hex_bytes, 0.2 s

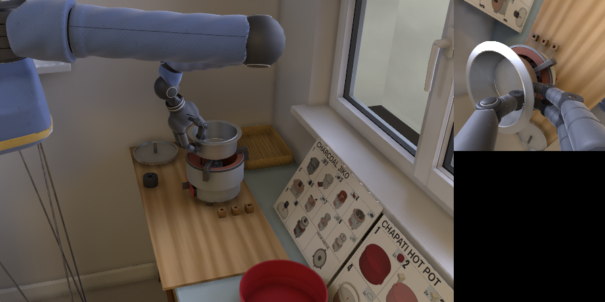R -92 838 1513, 32 90 29, -67 44 -60, 0, tips 0 -9 176, 15 12 178, -15 12 177. Camera 1847, 0 50 87, 100 -1 0

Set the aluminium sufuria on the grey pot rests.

800817837800800801FF2800800800800800800800800800
